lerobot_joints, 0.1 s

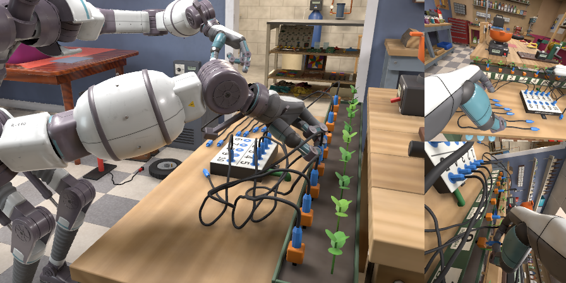R joints 98 33 -51 77 68 -41 -68, 1036 -140 117, 79 -6 -61, 15 98 10, 0, tips 24 42 134, 27 67 137, 8 56 79. L joints 93 82 -52 126 69 -48 80, 691 286 192, 18 -62 -76, -96 -28 0, 50, tips 21 -9 153, 21 -106 154, 8 -54 93. Torso joints 284. Base. Camera 1084 -857 409, -35 86 -37, 93 37 0
{"right_j1.pos": 98.3, "right_j2.pos": 32.9, "right_j3.pos": -51.0, "right_j4.pos": 77.2, "right_j5.pos": 68.3, "right_j6.pos": -41.3, "right_j7.pos": -67.6, "right_grip.pos": 0, "right_thumb_x.pos": 23.6, "right_thumb_y.pos": 41.8, "right_thumb_z.pos": 133.5, "right_index_x.pos": 27.3, "right_index_y.pos": 67.5, "right_index_z.pos": 136.5, "right_middle_x.pos": 8.5, "right_middle_y.pos": 56.0, "right_middle_z.pos": 78.6, "left_j1.pos": 92.9, "left_j2.pos": 81.7, "left_j3.pos": -52.2, "left_j4.pos": 126.5, "left_j5.pos": 69.0, "left_j6.pos": -47.6, "left_j7.pos": 80.5, "left_grip.pos": 42, "left_thumb_x.pos": 21.3, "left_thumb_y.pos": -9.4, "left_thumb_z.pos": 153.4, "left_index_x.pos": 21.2, "left_index_y.pos": -106.0, "left_index_z.pos": 154.4, "left_middle_x.pos": 8.2, "left_middle_y.pos": -54.2, "left_middle_z.pos": 92.9, "t1.pos": 284.0, "forward.pos": 0.0, "left.pos": 0.0, "turn_left.pos": 0.0}

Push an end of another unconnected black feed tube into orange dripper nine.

{"right_j1.pos": 98.3, "right_j2.pos": 32.9, "right_j3.pos": -51.1, "right_j4.pos": 77.0, "right_j5.pos": 68.3, "right_j6.pos": -41.3, "right_j7.pos": -67.7, "right_grip.pos": 0, "right_thumb_x.pos": 26.1, "right_thumb_y.pos": 60.3, "right_thumb_z.pos": 124.5, "right_index_x.pos": 30.8, "right_index_y.pos": 49.5, "right_index_z.pos": 125.1, "right_middle_x.pos": 8.5, "right_middle_y.pos": 56.0, "right_middle_z.pos": 78.7, "left_j1.pos": 92.9, "left_j2.pos": 81.7, "left_j3.pos": -52.2, "left_j4.pos": 126.4, "left_j5.pos": 69.0, "left_j6.pos": -47.6, "left_j7.pos": 80.5, "left_grip.pos": 42, "left_thumb_x.pos": 21.9, "left_thumb_y.pos": -9.6, "left_thumb_z.pos": 153.2, "left_index_x.pos": 21.3, "left_index_y.pos": -106.1, "left_index_z.pos": 154.4, "left_middle_x.pos": 8.1, "left_middle_y.pos": -53.7, "left_middle_z.pos": 92.5, "t1.pos": 283.9, "forward.pos": 0.0, "left.pos": 0.0, "turn_left.pos": 0.0}
